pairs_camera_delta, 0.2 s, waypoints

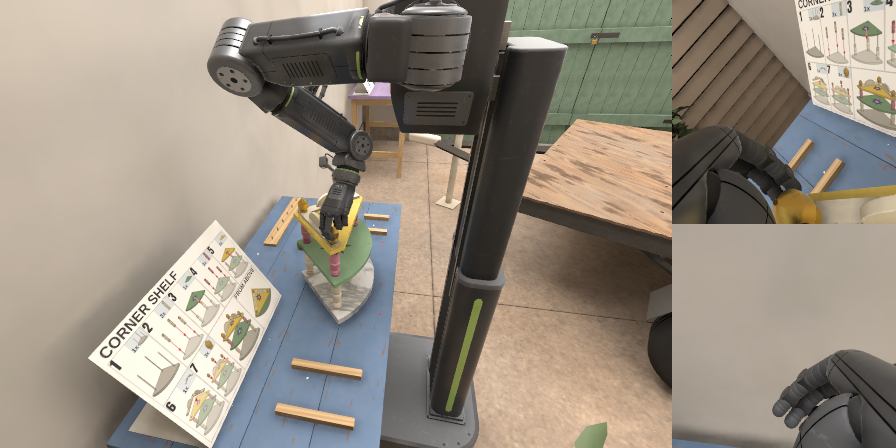R -75 -429 1117, -21 97 8, -89 -23 41, 30, tips 13 18 104, 17 61 105, 3 60 105, -10 61 102, -24 62 92. L -7 18 777, 5 83 55, 44 -51 73, 21, tips 15 -22 104, 21 -56 106, 5 -56 106, -8 -35 47, -18 -35 43. Base. Camera 729, -4 -83 -55

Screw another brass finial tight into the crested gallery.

R: position x=+0 y=+0 z=+0 rotation rx=+0.3 ry=-0.3 rz=+0.4 grip=+1 thumb thumb_x=+0 thumb_y=-1 thumb_z=+0 index index_x=+0 index_y=+0 index_z=+0 middle middle_x=+0 middle_y=-1 middle_z=+0 ring ring_x=+0 ring_y=-1 ring_z=+0 little little_x=+0 little_y=+0 little_z=+0 | L: position x=+1 y=+0 z=+0 rotation rx=-1.5 ry=-30.5 rz=-19.8 grip=+5 thumb thumb_x=+0 thumb_y=+4 thumb_z=+0 index index_x=+0 index_y=-3 index_z=+0 middle middle_x=+0 middle_y=-3 middle_z=+0 ring ring_x=+0 ring_y=+0 ring_z=+0 little little_x=+0 little_y=+0 little_z=+0 | base forward=+1 left=+0 turn_left=+0.0
